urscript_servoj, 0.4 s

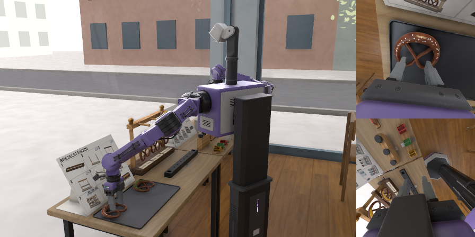R joints 80 61 118 118 40 141 -107, 431 -239 373, 0 0 -100, -95 -32 0, 35. L joints 94 130 52 93 66 68 -21, 103 656 47, -5 -3 -100, 52 -85 0, 50. Torso joints 825. Base. Camera -1174 1157 792, 81 -54 -24, -56 -83 -1
servoj([1.4011, 1.0573, 2.0646, 2.0535, 0.7010, 2.4692, -1.8621]) # right
rq_move(161) # right
servoj([1.6395, 2.2621, 0.8994, 1.6188, 1.1536, 1.1850, -0.3708]) # left
rq_move(121) # left
set_torso([0.825])
set_base([0.000, 0.000, 0.0000])

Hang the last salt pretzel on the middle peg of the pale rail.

servoj([1.4001, 1.0591, 2.0654, 2.0542, 0.7018, 2.4683, -1.8625]) # right
servoj([1.7191, 2.2310, 0.7846, 1.5551, 1.1574, 1.1197, -0.3518]) # left
set_base([0.000, 0.000, -0.0002])
